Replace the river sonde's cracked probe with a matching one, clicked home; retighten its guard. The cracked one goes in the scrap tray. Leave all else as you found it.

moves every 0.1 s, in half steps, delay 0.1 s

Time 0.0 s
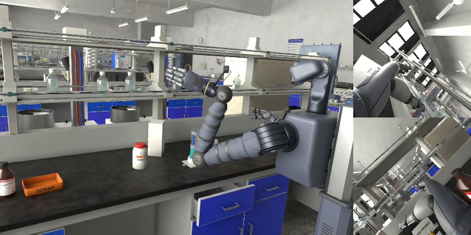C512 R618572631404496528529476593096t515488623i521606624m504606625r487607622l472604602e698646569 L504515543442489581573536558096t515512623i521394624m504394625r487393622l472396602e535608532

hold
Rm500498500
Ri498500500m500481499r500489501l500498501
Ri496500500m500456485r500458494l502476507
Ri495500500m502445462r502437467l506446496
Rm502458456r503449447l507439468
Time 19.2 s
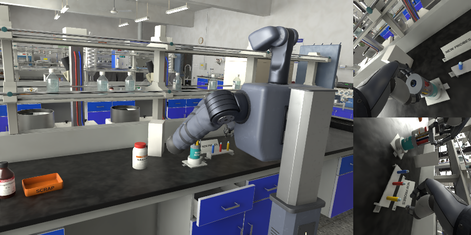C512 R589613648487582556403500478013t515527624i515566625m506544575r490540566l479539560e688566592 L533597604500600500561500421051t514488624i523422625m506423625r490458557l478459552e505594534

L512498515500530500500t501501500i500499500m500499500r501501500l500500499
R502502501 L517498521500536500500t502502500i500497500m500497500
L519498526500536500500t502502500i500495500m500496500
L520498535500536500500t502500500
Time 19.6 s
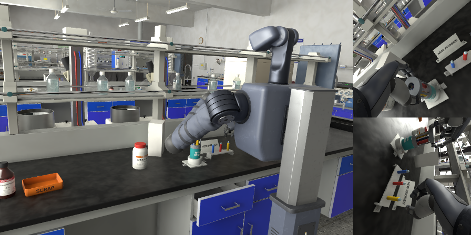C512 R589613648487582556403500478013t515527624i515566625m506544575r490540566l479539560e688566592 L535596607499600500544500410058t513493624i522420626m505421625r491459557l478459551e504593533

L520498542501536498500
L510498551498536499500
R497500501 L494498558500536500500t499494500
L471500548500536500500t497492500
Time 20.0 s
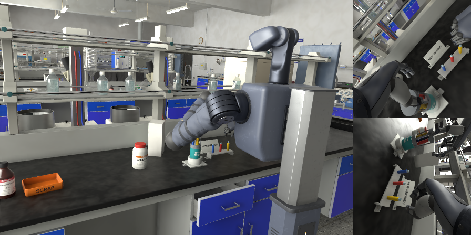C512 R589613648487582556403500478013t515527624i515566625m506544575r490540566l479539560e688566592 L539596617500600500520500402065t518498624i523417626m505419626r491459557l478459551e504590536

L454500527500536500500t494492500
L444502497500536500500t490495500
L450502470501536498500t490501500
L472502448500538500500t492507500
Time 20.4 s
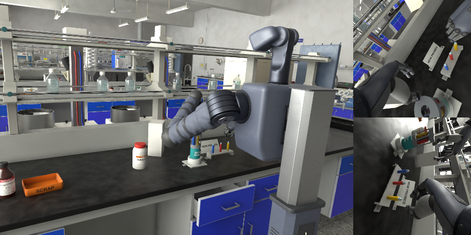C512 R589613648487582556403500478013t515527624i515566625m506544575r490540566l479539560e688566592 L530595621500600500495500400050t516483624i523417626m505419626r491459557l478459551e499587535

L499502435500538500500t495511500
L530502439500536500500t500512500
L553500451500536500500t503509500
R504500500 L568498475498536499500t506505500
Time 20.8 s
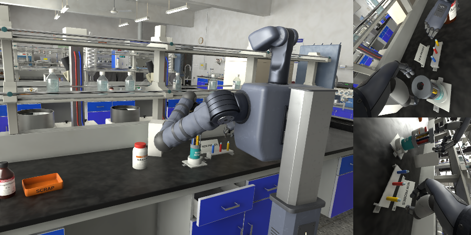C512 R588613648487582556403500477013t515527624i515566625m506544575r490540566l479539560e687566592 L531596609500600501470500405061t506494623i523417626m505419626r491459557l478459551e492589526

L574498500498536499500t507500501
L565498528500534500500t507497501
L548498548500534500500t504493501
L519500555500536500500t500490500
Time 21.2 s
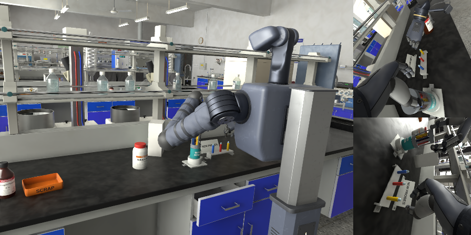C512 R589613647487582556403500478013t515527624i515566625m506544575r490540566l479539560e688566592 L545596609500600500446500416069t518502624i523417626m505419626r491459557l478459551e495589531

L490500553501536498500t496489500
R494502501 L459502538501534498500t491492500
L442504515500534500500t489497500
L439502487500536500500t490504500
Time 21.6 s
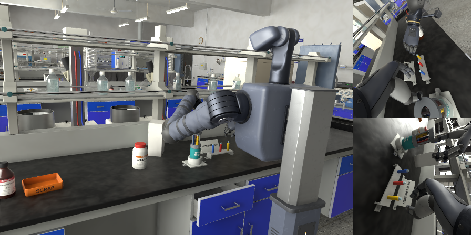C512 R589613648487582556403500478013t515527624i515566625m506544575r490540566l479539560e688566592 L543595618500600500427500432051t520484624i523417626m505419626r491459557l478459551e499583538

L447502461500536500500t492509500
L463500447501536498500t497512500
L480500446501536498500t501512500
R501498498 L493502455500534500500t504508500
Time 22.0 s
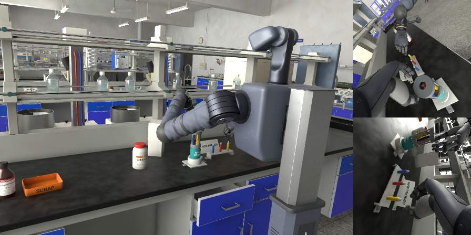C512 R588613648487582556403500478013t515527624i515566625m506544575r490540566l479539560e688567592 L534595610500600500412500453058t509491624i523417626m505419626r491459557l478459551e493581535

L499504468499532502500t505500501m500498500r500501502l500500502
R503500502 L503502485500520500500t504496501i501499500r499501504l501501503
L502500497m501498500l501503504
Lt502497500r499500506l501501505
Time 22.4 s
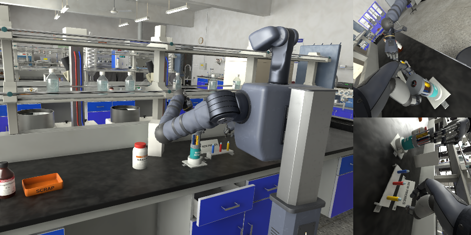C512 R589613648487582556403500478013t515527624i515566625m506544575r490540566l479539560e688566592 L534596605500600501405500470061t514493625i523417626m505417626r490460560l478460554e491582533

Lt501498500
L501500498499502502500r500500504l500500503
R498500499 L509500497499516502500l500500502
L519500493500530500500
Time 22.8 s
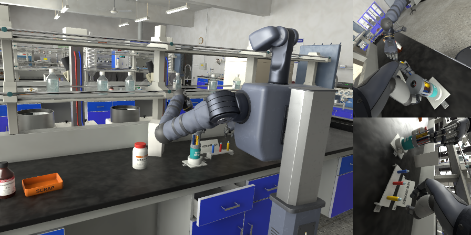C512 R589613648487582556403500478013t515527624i515566625m506544575r490540566l479539560e688566592 L534596605500600500404500472059t515491625i524416626m506417626r490460565l479461558e492582533

L518500483500536500500
L515498477500538500500t501495500
L522496469498540499500t502492500e493482507
L530496465498540499500t502491500e483472504
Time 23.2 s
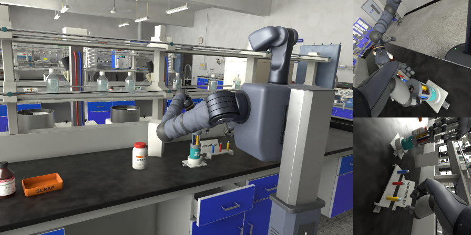C512 R588613648487582556403500478013t515527624i515566625m506544575r490540566l479539560e688566592 L537596601500600500400500499066t514497624i524416626m506417626r490460566l479461559e493580536

L534496470500538500500t500488500e488472507
R504500500 L537498479501538498500t498487500e499474516
L540498490501540498500t496487500e507470526
L536498500500540500500t494490500e514464533
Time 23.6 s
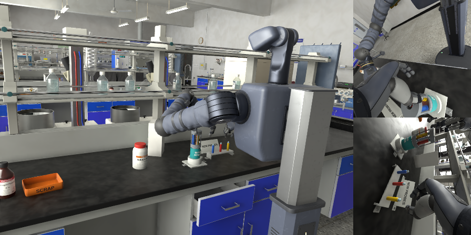C512 R589613647487582556403500478013t515527624i515566625m506544575r490540566l479539560e688567592 L543596594500600500404500527058t521490624i524416626m506417626r490460566l479461559e491575537

L527500510500540500500t492495500e517456537
R497500501 L519500515500540500500t492498499e518450538
R498500499 L509500520500538500500t494503500e520446539
L502500523500538500500t499506500e524442540
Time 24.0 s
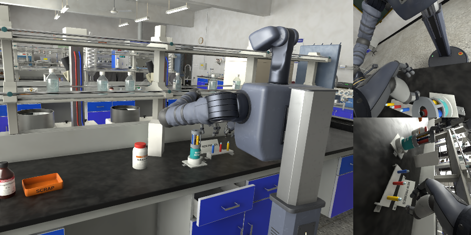C512 R589613648487582556403500478013t515527624i515566625m506544575r490540566l479539560e688566592 L548595596500600500416500554051t513482624i524416626m506417626r490460566l479461559e494566545

R500500500 L491498525500538500500t502507501e528446535
L482498524500538500500t503507500e528450530
L471500519500538500500t503507500e522448524
L461500515500538500500t503507500e520450520
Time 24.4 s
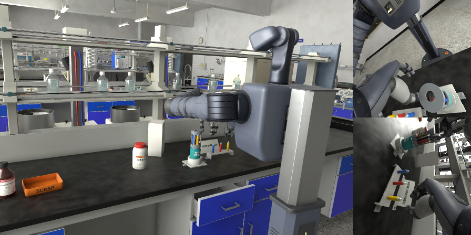C512 R589613648487582556403500478013t515527624i515566625m506544575r490540566l479539560e688566592 L546595601500600500434500575055t513487624i524416626m506417626r490460566l479461559e500554552

L455500511500538500500t504507500e518452516
L451500506500538500500e514458511
L453502506500536500500t507503500e515464510
L463502505500534500500e515476507
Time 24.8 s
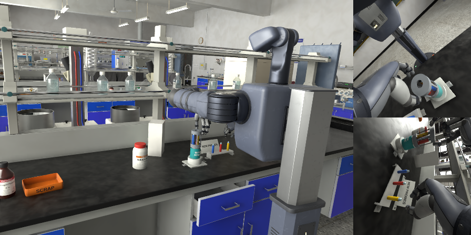C512 R589613648487582556403500478013t515527624i515566625m506544575r490540566l479539560e688567592 L537595604500600500458500591063t515494624i524416626m506417626r490460566l479461559e504544556

L482502502500522500500t501498500e512490508
Lt498497500
Lt497497500
hold
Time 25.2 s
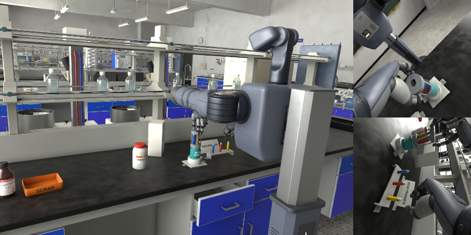C512 R589613648487582556403500478013t515527624i515566625m506544575r490540566l479539560e688567592 L534595605501600500470500595061t516492624i524416626m506417626r490460566l479461559e506541557

L500500500t499495500i500504500m500504500
Lt500494500i500505500m500505500
L500500500502496501500m500505500
L500500500502488501500t500500501i500499500m500500499
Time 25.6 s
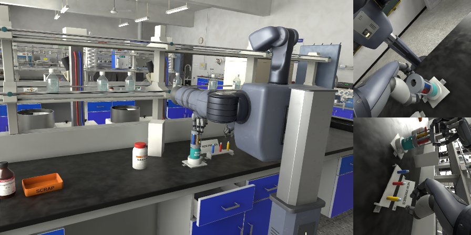C512 R589613648487582556403500478013t515527624i515566625m506544575r490540566l479539560e688567592 L534596605500600500470500595054t515488624i524418626m506419626r490460566l479461559e506541557

L500500500500476500500t501483498i499508499m500508498r500500499l500500499
L500500500500456500500t503466492i498517497m499517495r500500497l500500497
L498500499500436500500t505453484i498524495m499523493l501500497
L498498499500416500500t505455484r500500497e438502460
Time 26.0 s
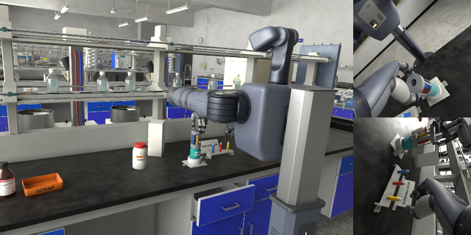C512 R589613648487582556403500478013t515527624i515566625m506544575r490540566l479539560e688567592 L534596605500600500447499585050t514485624i524420625m506421625r490460564l478461557e503542555

L498498499500400500500t506456485i498524495m500522493r500500497l501499498
L499498497501392498500t505462489i498520497m500519495l501499498e414500430
L499498497501390498500t505469492i498517497m500516496r500500497l500500498
L499498497501388498500t504477496i499512499m500512498r500499497l500500498e423486417
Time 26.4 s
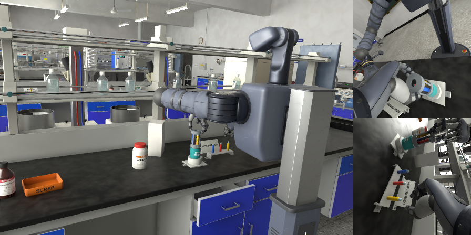C512 R589613648487582556403500478013t515527624i515566625m506544575r490540566l479539560e688567592 L533596605499600500404500527049t513485625i524420625m506421625r490460561l479460555e488543544

L501498498501390498500t504484497i499509499m500509499l500500498
L502498497503402499500t503488498i499507499m500507499r500499497l500499498e454466435
L504498498502412501500t503490499i499505500m500505500l500499498e473450454
L503498499500420500500t503487499i499506500m500506499r500499498
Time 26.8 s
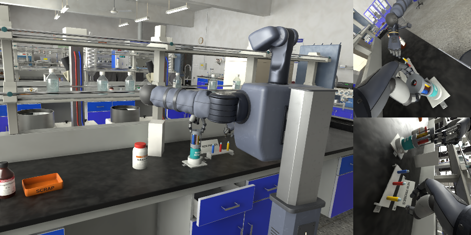C512 R589613648487582556403500478013t515527624i515566625m506544575r490540566l479539560e688567592 L533596605500600500412500453051t514487624i524420625m506421625r490459557l479460552e474538529

L503496499500428500500t504479497i499510499m500509498r500498500l500499500e498438482
L502498497500434500500t505467493i499515498m500514497
L504498498500436500500t505464491i498517497m499516496r499499500e507460497
L505498496500432500500e504498505
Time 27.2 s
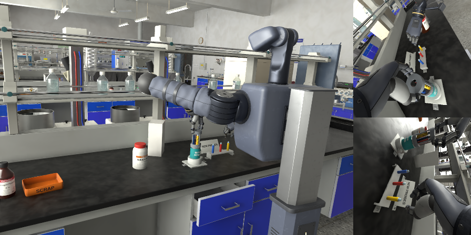C512 R589613648487582556403500478013t515527624i515566625m506544575r490540566l479539560e688567592 L533595605500600499447500415050t514486624i524421626m506422625r490457557l478458552e473526524

L506498499501428503500t506467492i498515497m500515496l500500499e501518510
L504496500501426503500t507470494i499514498m501514497r500500499
L504496500501414503500t506474495i499512498m501511497
L506496502499398502500t505479496i499510499m500509498
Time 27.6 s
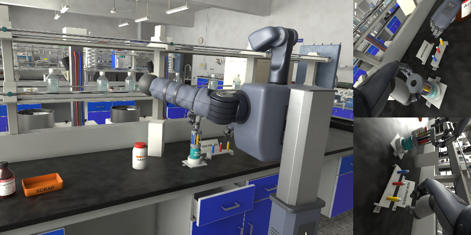C512 R588613648488582556403501478013t515527624i515566625m506544575r490540566l479539560e688567592 L533595604500600499499499400050t514486625i523420625m506422625r490457556l478458551e474528526

L506496502500390500500t504483497i499508499m500507498e560494577
L508496503501390503500t504485498i499507499m500506499
L507496504501390503500t505483498m500507499e576496578
L507494504499390502500t505476496i499511499m500510498
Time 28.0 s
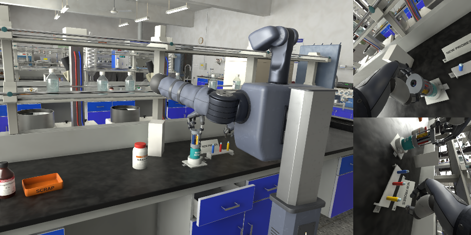C512 R589613648488582556403501478013t515527624i515566625m506544575r490540566l479539560e688566592 L533595604501600500571500429051t514487624i523420625m506421625r490457556l478458551e484527539

L505494503499390502500t506469493i499514498m500514497e580496564
L504496505499392502500t507467492i499516498m500515496e578484553
L504494505499414502500t507469493e561488538
L502494504499440502500t507470494i499515498e544484521
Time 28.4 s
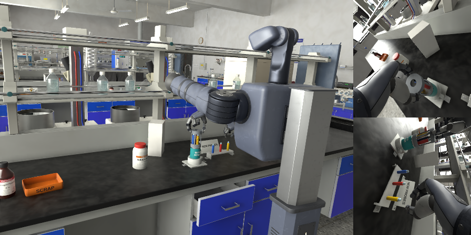C512 R589613648487582556403500478013t515527624i515566625m506544575r490540566l479539560e688566592 L533595604500600500600500501050t514485624i523420625m505421625r490457556l478458551e500526552

L500494504500466500500t506473495i499515498m500514497
Lt505475495i499514498m500512497
Lt505479496i499512498m501511497
Lt505481497i499510499m501509498
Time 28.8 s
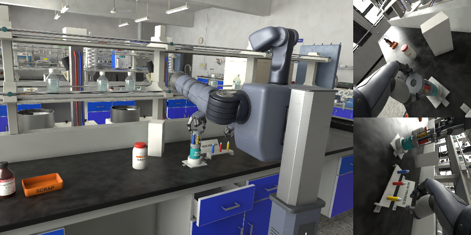C512 R589613648487582556403500478013t515527624i515566625m506544575r490540566l479539560e688567592 L533595604500600500598500522050t515486624i523419625m505421626r490457556l478458551e506525555

Lt504485498i500508499m501507498
Lt501494500i500503500m500503500
L501496506502502501500t500501500i500499500m499500500
L501496506502504501500t500502500i500498500m499498500
L500496504500508500500t500503500i500497500m500497500
L501498503500516500500t501504500i500496500m500496500
L500498500500526500500t501506500i500495500m501494500r500502503l500501501
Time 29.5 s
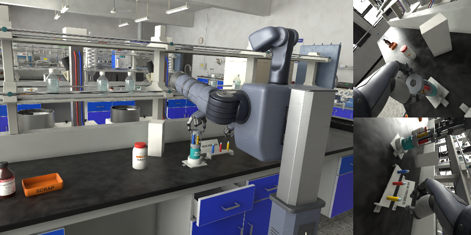C512 R589613648487582556403500478013t515527624i515566625m506544575r490540566l479539560e688567592 L533595605500600500598500519056t514489625i523417625m505418626r490457556l478458551e505525554

L498500499499544502500t501504500i500498500m501495499r500502506l501502505
L498500499500564500500t500502500m501498499r500502506l501501504e472476477
L500500500500586500500m501501500r500500503l501501503
L498498499500600500500t500499500r500500502l501502503
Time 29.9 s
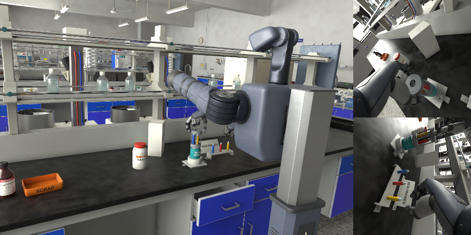C512 R589613648487582556403500478013t515527624i515566625m506544575r490540566l479539560e688567592 L534595605500600500599500487066t515493625i523413626m506412625r490460561l478460555e501522551

L499500497500606500500r500500502e433488442
L498500499500608500500
L500500500500608500500r500500502l500500501e431498429
L500500500501608498500r500500502l500499501
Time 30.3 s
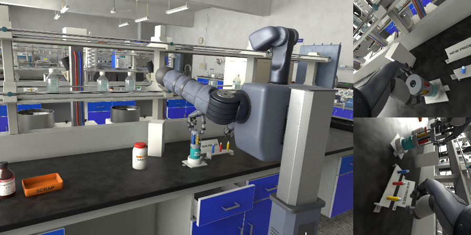C512 R589613648487582556403500478013t515527624i515566625m506544575r490540566l479539560e688566592 L533595605500600499562500421064t515493625i523413626m506414626r490460564l479462557e487519540

L500500500501600498500r500500502e449506436
L498502499501588498500l500499501e469492452
L497500501500580500500
L499498502500570500500l500500501
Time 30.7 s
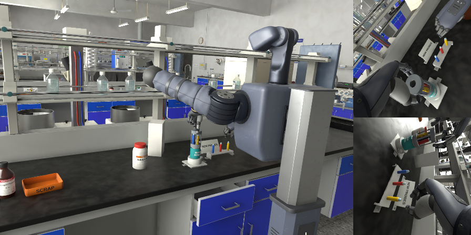C512 R589613648487582556403500478013t515527624i515566625m506544575r490540566l479539560e688567592 L534595604500600500493500400064t515493625i523413626m506414626r490460566l479461559e477519527

L499498502501560498500
L497502501500558500500e493512496
L499502502500560500500
L499500502500564500500
